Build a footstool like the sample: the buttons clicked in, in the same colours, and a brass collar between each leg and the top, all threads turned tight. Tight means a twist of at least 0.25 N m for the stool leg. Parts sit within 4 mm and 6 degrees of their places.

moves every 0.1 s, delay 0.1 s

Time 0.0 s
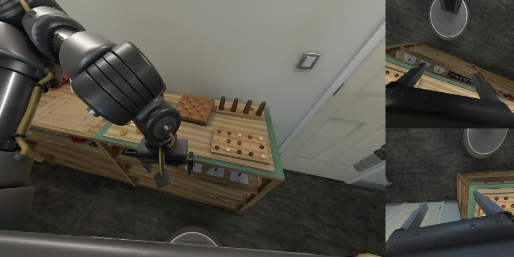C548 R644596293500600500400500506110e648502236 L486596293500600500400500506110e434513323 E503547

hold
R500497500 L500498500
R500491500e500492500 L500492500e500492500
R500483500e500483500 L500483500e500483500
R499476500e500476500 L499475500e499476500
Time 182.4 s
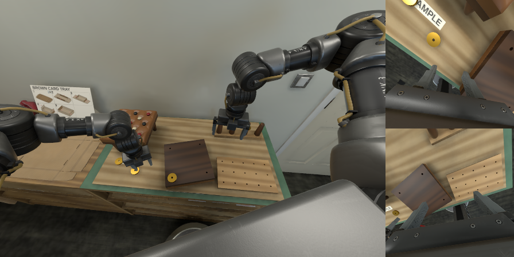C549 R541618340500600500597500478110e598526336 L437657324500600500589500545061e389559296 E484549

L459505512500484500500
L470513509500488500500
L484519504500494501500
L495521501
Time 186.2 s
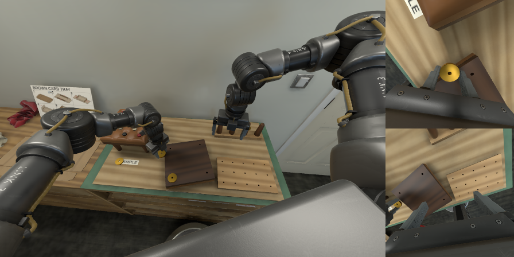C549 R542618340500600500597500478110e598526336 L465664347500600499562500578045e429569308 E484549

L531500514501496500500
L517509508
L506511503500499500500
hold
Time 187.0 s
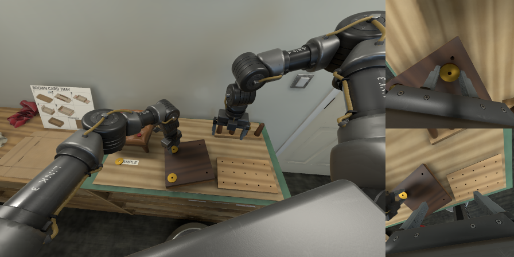C549 R542618340500600500597500478110e598526336 L476666352500600500558500581045e443572308 E484549

hold
hold
L493501504
L487502509
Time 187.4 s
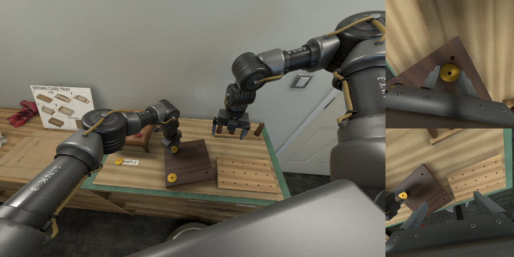C549 R542618340500600500597500478110e598526336 L475666353500600500558500581045e443572308 E484549

L484502511
L487502509
L491504506
L496506503500500500513
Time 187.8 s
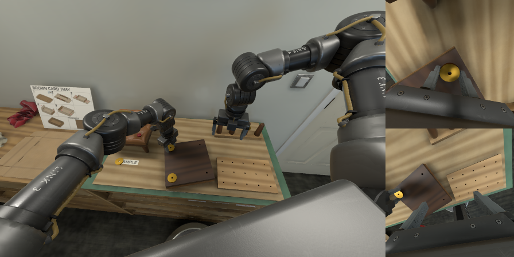C549 R542618340500600500597500478110e598526336 L470667356500600500558500581045e443573308 E484549

L499504501
hold
hold
hold
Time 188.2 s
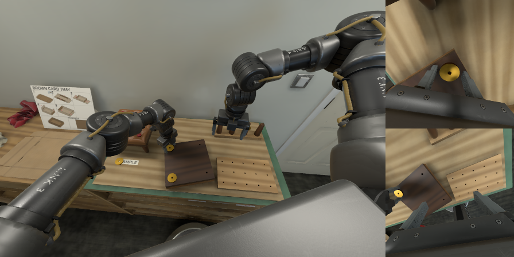C549 R542618340500600500597500478110e598526336 L470669357500600500558500581058e444573308 E484549

hold
L500483500
L499466499
L496450500
L492446497e474455504
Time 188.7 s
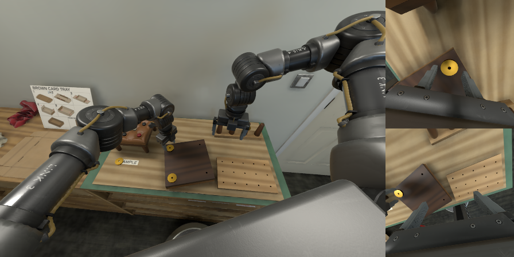C549 R541618340500600500597500478110e598526336 L469658356500600500558500581058e438566309 E484549

L480447494502501501500e464446502
L467456489504503503500e457452497
Re500499501 L454469486506505506500e450465492
L446482485507506507500
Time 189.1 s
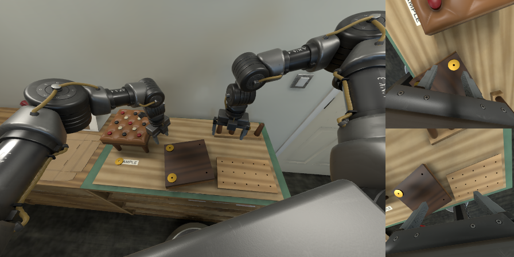C549 R541619340500600500597500478110e597527336 L458640353496600506561498579058e422549309 E484549

L442494483507507507500
L442494485507506507500
L442498483507506508500
L442498483507506508500
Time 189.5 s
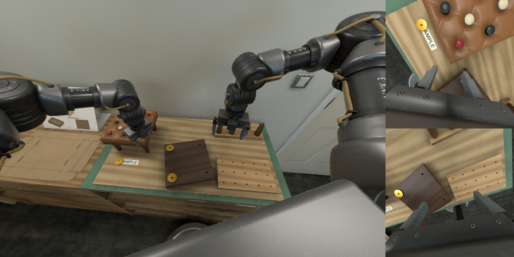C549 R542618340500600500597500478110e598527336 L435637347487598517568497573058e402543302 E484549

L441498483507506508500e456491476
L442500483507506508500e459494475
L443508485507506510500e463504476
L448519487507506510500e467515478
